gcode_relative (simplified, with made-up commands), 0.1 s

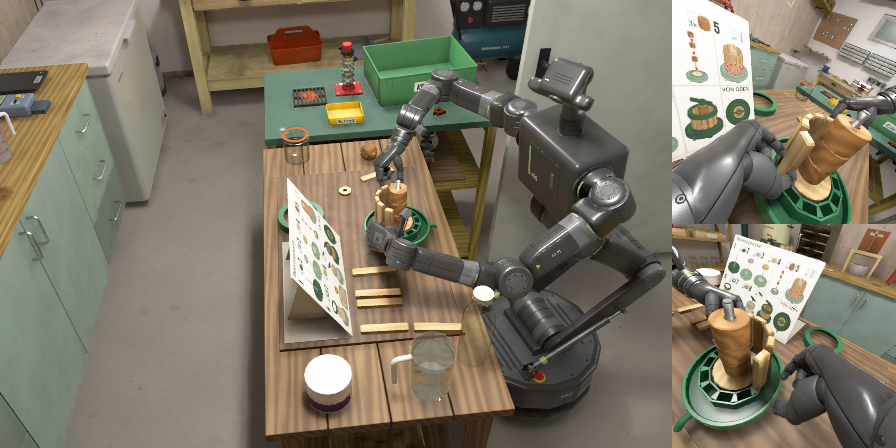R 486 -223 127, -2 42 -91, 100 6 1, 16, tips 15 25 125, 16 70 126, 6 43 74, -10 40 66, -21 39 60. L 561 -67 110, -60 -63 -50, -72 69 0, 9, tips 15 -30 124, 15 -64 125, 7 -44 65, -10 -42 58, -22 -41 53. Base. Camera 1087 1158 1286, -22 -72 -66, -95 32 -4

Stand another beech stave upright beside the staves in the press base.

T1 G91 G1 X0.0 Y0.0 Z0.0 A0.0 B0.0 C0.0 S16.3
T2 G91 G1 X0.0 Y0.0 Z0.0 A0.0 B0.0 C0.0 S0.0
